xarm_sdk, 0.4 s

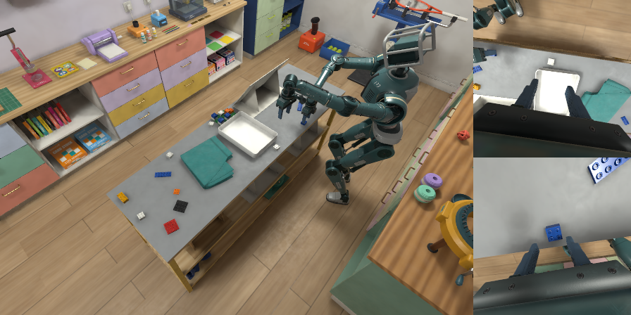R 450 111 855, 0 1 -100, -37 -93 -1, 54. L 586 391 1115, 0 -1 -100, 51 86 -1, 54. Base. Camera 526 1483 2114, 17 -58 -80, -96 -30 1
right.set_servo_cartesian([450.4, 111.3, 855.4, -179.5, 0.4, -22.0])
right.set_gripper_position(421)
left.set_servo_cartesian([585.8, 391.0, 1114.8, -179.4, 0.1, 149.4])
left.set_gripper_position(418)
base.move(0.0, 0.0, 0.0)

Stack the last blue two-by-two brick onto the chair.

right.set_servo_cartesian([457.7, 101.9, 845.3, -179.5, 0.3, -22.1])
left.set_servo_cartesian([585.8, 391.0, 1114.7, -179.4, 0.1, 149.4])
base.move(-0.1, -0.2, 0.0)
